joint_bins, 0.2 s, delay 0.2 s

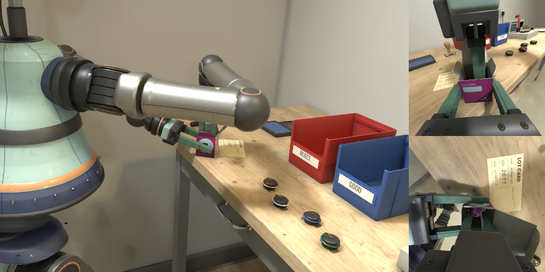R joints 65 87 -60 125 91 -94 32, 323 -364 24, 1 0 -100, 12 -99 0, 20. L joints 89 -23 -119 75 147 18 135, 331 -372 27, 13 -96 -27, -99 -13 -1, 55. Torso joints 307. Camera -696 -694 480, 88 29 -37, 34 -94 6

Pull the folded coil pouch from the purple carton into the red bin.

128 121 129 122 126 125 128 64 128 128 128 128 128 128 128 167 128
